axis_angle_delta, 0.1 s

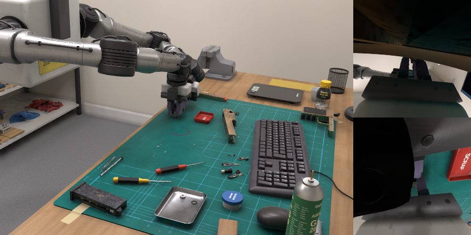R 476 127 20, 0 0 -100, 100 0 0, 21. L 476 170 28, 0 -87 -50, 100 1 0, 16. Base. Camera 919 -1139 554, -30 87 -38, 94 34 5

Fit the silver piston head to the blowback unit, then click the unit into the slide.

right position: 0.0 0.0 -0.1; rotation: 0.21 0.18 -0.96 0.1; gripper: 0.9
left position: 0.0 1.4 0.0; rotation: 0.54 0.83 -0.17 0.1; gripper: 0.7
base: 0.0 0.0 0.0
